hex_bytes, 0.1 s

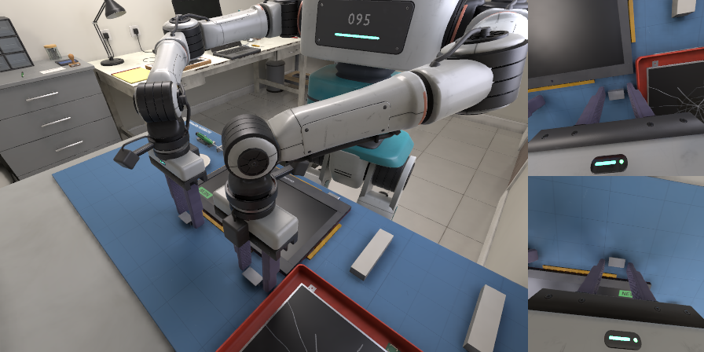R -174 421 413, 0 100 0, -72 0 69, 50. L -23 421 268, 0 100 0, 73 0 -69, 50. Base. Camera 443, -1 61 79, 100 2 0

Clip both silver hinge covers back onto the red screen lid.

800800800800800800EB5800800800800800800EAF800800800
